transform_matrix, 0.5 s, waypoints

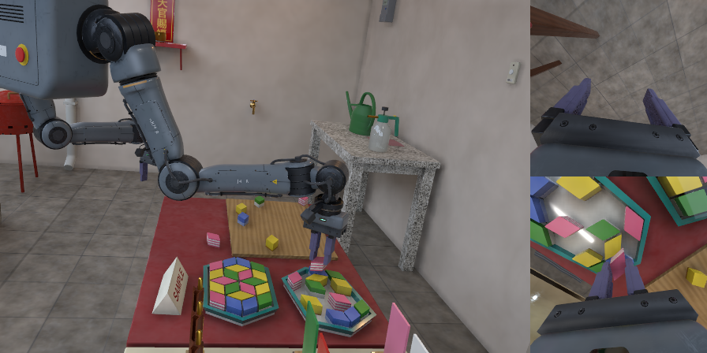R 277 -692 837, 1 0 -100, -10 99 0, 26. L 497 138 763, 0 0 -100, 0 100 0, 94. Base. Camera -658 -1090 1340, 81 51 -30, 56 -82 11
right matrix: -0.995 -0.101 0.010 0.277 -0.101 0.995 -0.003 -0.692 -0.010 -0.004 -1.000 0.837; gripper: 0.026
left matrix: -1.000 0.000 0.000 0.497 0.000 1.000 -0.001 0.138 0.000 -0.001 -1.000 0.763; gripper: 0.094
base: 0.000 0.000 0.000

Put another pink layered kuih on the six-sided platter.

right matrix: -0.991 0.135 0.000 0.196 0.135 0.991 0.000 -0.724 0.000 0.000 -1.000 0.836; gripper: 0.023
left matrix: -1.000 0.000 0.000 0.497 0.000 1.000 0.000 0.138 0.000 0.000 -1.000 0.763
